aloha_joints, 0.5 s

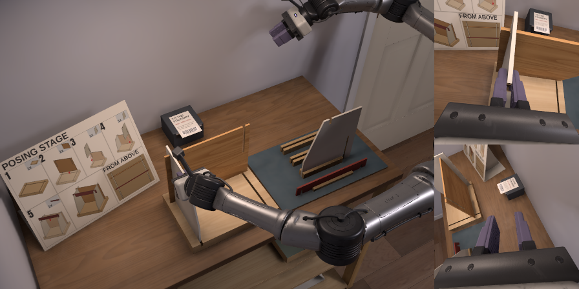R joints 96 27 -78 89 -103 52 22, 655 -10 381, 58 59 -57, 71 -70 0, 28. L joints 100 69 -109 70 -43 38 -52, 650 529 239, 71 -41 -56, -50 -87 0, 6. Torso joints 498. Base. Camera 112 1206 1293, 37 -58 -73, -85 -53 -1
[1.746, 1.198, -1.894, 1.225, -0.742, 0.669, -0.907, 0.06, 1.670, 0.474, -1.367, 1.554, -1.805, 0.903, 0.379, 0.30, 0.498, 0.000, 0.000, 0.000]

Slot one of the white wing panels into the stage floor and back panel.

[1.728, 1.194, -1.893, 1.224, -0.741, 0.657, -0.915, 0.00, 1.670, 0.474, -1.367, 1.554, -1.805, 0.903, 0.379, 0.30, 0.498, 0.000, 0.000, 0.000]
